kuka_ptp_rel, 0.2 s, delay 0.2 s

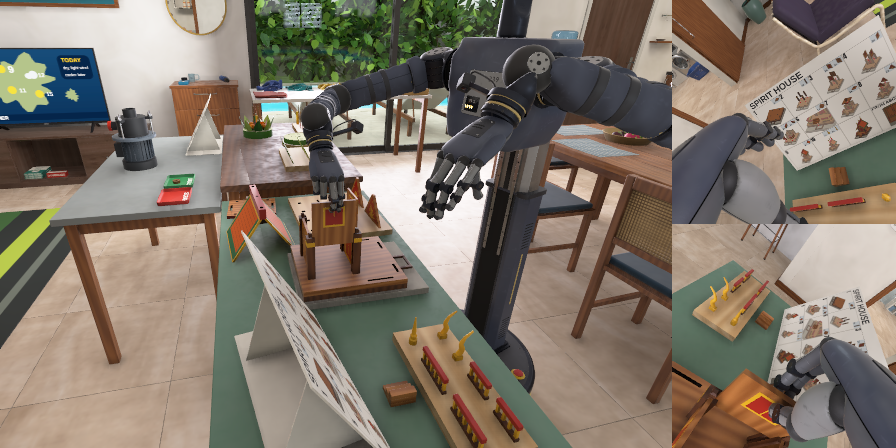R joints 71 29 -77 84 90 -55 -25, 572 -17 248, 0 6 -100, 30 95 6, 1, tips 15 37 124, 24 53 125, 7 53 125, -10 43 56, -22 42 51. L joints 73 67 -60 111 65 -78 42, 550 320 382, 0 0 -100, -100 0 0, 96, tips 15 12 123, 21 -106 124, 4 -106 125, -13 -107 122, -28 -104 102. Torso joints 765. Base. Camera 1028 725 632, -47 -76 -44, -85 52 1

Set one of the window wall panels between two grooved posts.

R: PTP_REL {A1 -2.74, A2 -0.84, A3 -0.28, A4 -2.20, A5 -0.74, A6 1.98, A7 -2.37}
R: GRIP(0.0)
